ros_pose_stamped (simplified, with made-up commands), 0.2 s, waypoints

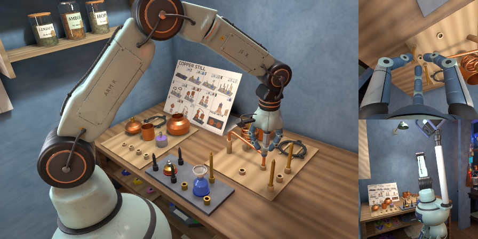R -268 -495 962, 1 0 -100, 49 -87 1, 26, tips 0 -21 147, 18 11 147, -18 10 147. Base. Camera -579 149 1472, 64 -59 -49, -71 -70 -8
pose: {position: {x: -0.2675, y: -0.4955, z: 0.9624}, orientation: {x: 0.967, y: 0.253, z: 0.007, w: 0.001}}
gripper: {position: 0.0257}
thumb: {thumb_x: 0.0000, thumb_y: -0.0211, thumb_z: 0.1468}
index: {index_x: 0.0178, index_y: 0.0107, index_z: 0.1468}
middle: {middle_x: -0.0180, middle_y: 0.0104, middle_z: 0.1471}
base: {forward: 0.0000, left: 0.0000, turn_left: 0.000}

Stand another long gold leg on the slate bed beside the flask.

pose: {position: {x: -0.2918, y: -0.5091, z: 0.9564}, orientation: {x: 0.970, y: 0.245, z: 0.003, w: 0.004}}
gripper: {position: 0.0258}
index: {index_x: 0.0183, index_y: 0.0108, index_z: 0.1472}
middle: {middle_x: -0.0181, middle_y: 0.0104, middle_z: 0.1470}
base: {forward: 0.0000, left: 0.0001, turn_left: 0.000}
